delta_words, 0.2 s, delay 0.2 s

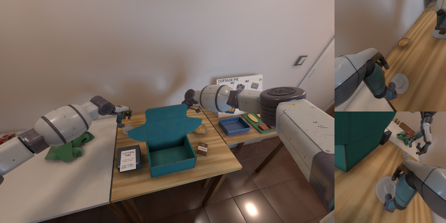R 59 658 638, 1 100 0, -97 1 -22, 33, tips 24 21 138, 24 95 139, 9 54 93. L -284 606 630, 2 100 0, -29 1 -96, 33, tips 23 -21 138, 24 -95 139, 8 -54 93. Base. Head -7 39. Camera 681, 0 63 78, 100 0 0

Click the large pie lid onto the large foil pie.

R down 7 open 1t500500499i500500500m500500500 L right 0 close 1t501500500i500500500m500500500 B500500500
